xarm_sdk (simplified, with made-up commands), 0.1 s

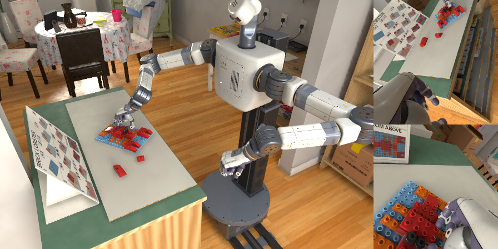R 571 -261 44, 9 7 -99, 54 -84 -1, 17, tips 16 23 107, 18 65 109, 6 45 63, -10 43 56, -22 42 51. L 403 338 127, 0 0 -100, -64 77 0, 13, tips 14 -27 124, 15 -67 125, 6 -43 74, -10 -40 66, -22 -39 59. Base. Camera 946 871 888, -45 -68 -58, -83 56 -1
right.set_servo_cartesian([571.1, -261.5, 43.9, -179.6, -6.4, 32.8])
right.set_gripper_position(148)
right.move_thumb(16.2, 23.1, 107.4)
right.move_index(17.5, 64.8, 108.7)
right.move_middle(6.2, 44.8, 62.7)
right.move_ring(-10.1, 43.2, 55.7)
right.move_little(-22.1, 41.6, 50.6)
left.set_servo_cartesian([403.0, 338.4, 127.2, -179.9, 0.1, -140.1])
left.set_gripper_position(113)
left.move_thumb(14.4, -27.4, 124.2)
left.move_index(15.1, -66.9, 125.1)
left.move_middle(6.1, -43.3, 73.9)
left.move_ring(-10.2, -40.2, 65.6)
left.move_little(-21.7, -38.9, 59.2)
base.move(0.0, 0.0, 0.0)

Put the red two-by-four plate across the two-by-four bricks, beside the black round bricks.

right.set_servo_cartesian([571.1, -261.5, 41.9, -179.6, -6.4, 32.8])
right.set_gripper_position(12)
right.move_thumb(15.2, 26.9, 104.5)
right.move_index(18.7, 56.1, 104.7)
right.move_ring(-10.2, 43.5, 55.6)
right.move_little(-21.6, 41.7, 50.9)
left.set_servo_cartesian([402.9, 338.8, 127.1, -179.8, 0.1, -140.2])
left.set_gripper_position(110)
left.move_thumb(14.6, -28.0, 124.3)
left.move_index(14.9, -66.5, 125.0)
left.move_middle(6.1, -43.0, 73.7)
left.move_ring(-10.2, -40.2, 65.5)
left.move_little(-21.3, -38.9, 58.7)
base.move(0.0, -0.1, 0.0)
